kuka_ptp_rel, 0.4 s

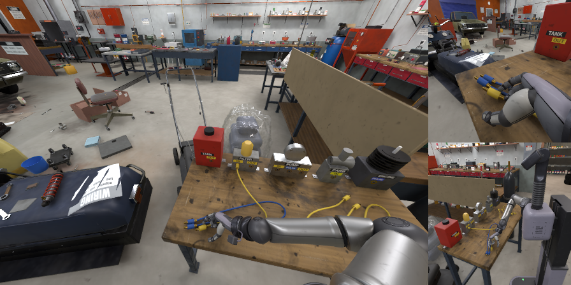R joints 64 78 73 137 8 15 -67, 334 -40 19, -14 73 -67, 98 17 -2, 32, tips 12 10 104, 12 72 105, 6 37 62, -8 34 56. Torso joints 771. Base. Camera 133 -21 614, 75 -17 -64, -22 -98 0

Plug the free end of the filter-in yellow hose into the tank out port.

GRIP(27.1)
SET_thumb({thumb_x 0.0, thumb_y 3.9, thumb_z 0.0})
SET_index({index_x -0.1, index_y -4.3, index_z 0.0})
